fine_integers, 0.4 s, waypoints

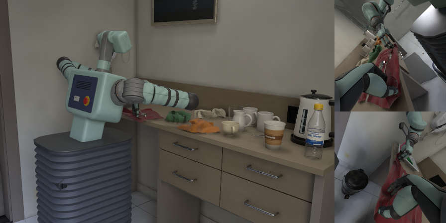R 339 41 869, 1 3 -100, 37 93 3, 37, tips 12 14 104, 18 64 105, 3 64 105. L 381 260 873, 2 -8 -100, -25 96 -8, 0, tips 12 -32 105, 15 -40 104, 4 -37 105. Base. Camera -797 -1386 1259, 68 70 -20, 72 -70 2
33920,4052,86883,5979,30835,427,3739,1247,1431,10408,1758,6446,10485,338,6415,10528,38107,25988,87266,-3989,31038,-1281,0,1223,-3197,10529,1473,-3959,10441,443,-3663,10507,0,0,0

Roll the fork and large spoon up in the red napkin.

33916,4055,86884,5977,30835,428,3669,1243,1460,10412,1767,6346,10486,325,6473,10528,38095,25986,87261,-3986,31044,-1278,10,1397,-4796,9972,1602,-3048,10064,440,-3369,10332,-7,-3,5
